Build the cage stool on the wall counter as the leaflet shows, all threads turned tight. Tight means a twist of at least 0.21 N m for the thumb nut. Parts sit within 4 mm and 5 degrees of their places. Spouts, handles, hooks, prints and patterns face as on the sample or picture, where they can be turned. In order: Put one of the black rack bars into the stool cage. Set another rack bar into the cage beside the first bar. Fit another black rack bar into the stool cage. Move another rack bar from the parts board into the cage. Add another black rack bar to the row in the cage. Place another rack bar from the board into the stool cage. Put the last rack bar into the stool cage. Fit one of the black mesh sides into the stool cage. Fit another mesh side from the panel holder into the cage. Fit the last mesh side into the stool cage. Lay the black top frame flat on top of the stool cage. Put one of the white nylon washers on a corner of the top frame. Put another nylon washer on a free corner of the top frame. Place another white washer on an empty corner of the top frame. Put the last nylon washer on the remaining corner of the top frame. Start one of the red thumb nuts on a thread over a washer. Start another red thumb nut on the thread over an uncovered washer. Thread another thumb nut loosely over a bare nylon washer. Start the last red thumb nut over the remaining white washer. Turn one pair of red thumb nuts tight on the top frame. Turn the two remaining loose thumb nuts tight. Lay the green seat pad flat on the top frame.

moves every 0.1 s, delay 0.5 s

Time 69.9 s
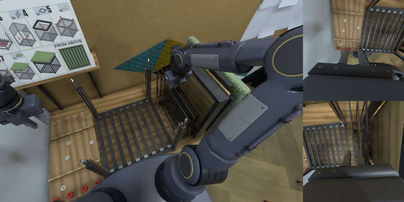C554 R528634370492597524593498537016e563535298 L398614309500600501593500537031e421531238

hold
hold
hold
hold
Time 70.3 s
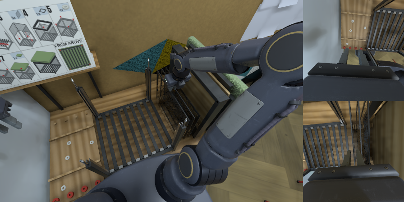C554 R528638370492597524593498537016e563535300 L383607302500600501593500537031e419532234

hold
L501499499
hold
hold
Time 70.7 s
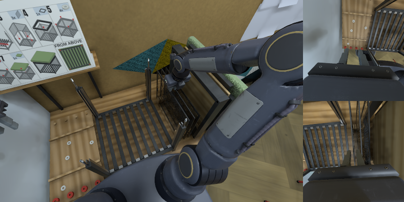C554 R528638370492597524593498537016e563535300 L383607302500600500593500537031e419532234

L501500499
R500506499
R501516499
R501527500
R501534500
R501535500
R501528499501499501500
R501517499
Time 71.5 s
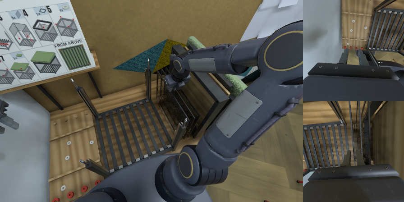C554 R528640370492597524593498537016e563536301 L383607302500600500593500537031e419532234

R501507498500500500500
hold
hold
hold
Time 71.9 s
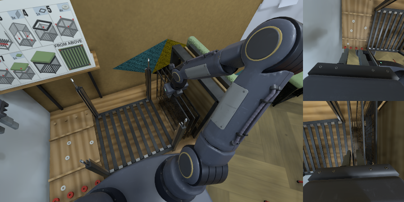C554 R528654371492597524593498537016e560539310 L383607302500600500593500537031e419532234

R501499500500500500484
hold
R500500499
hold
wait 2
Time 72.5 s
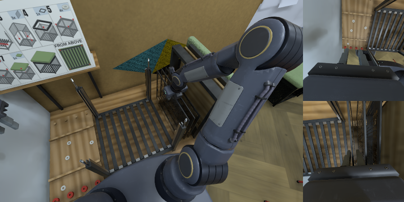C554 R528657371491597525593499538016e560540314 L383607302500600500593500537031e419532234

hold
hold
hold
hold
